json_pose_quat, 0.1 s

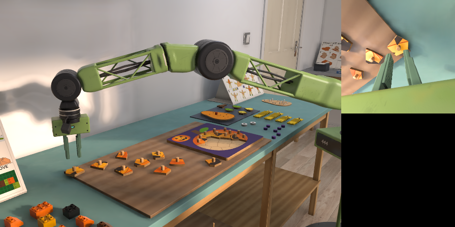R 1173 -52 62, 0 0 -100, 99 12 0, 25. Base. Camera 1133 983 497, -26 -93 -28, -96 27 0
{"arm": {"position": [1.173, -0.052, 0.062], "rotation": [0.001, -0.663, -0.749, 0.001], "gripper": 0.025}, "base": [0.000, 0.000, 0.000]}

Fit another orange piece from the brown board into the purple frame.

{"arm": {"position": [1.174, -0.051, 0.046]}}
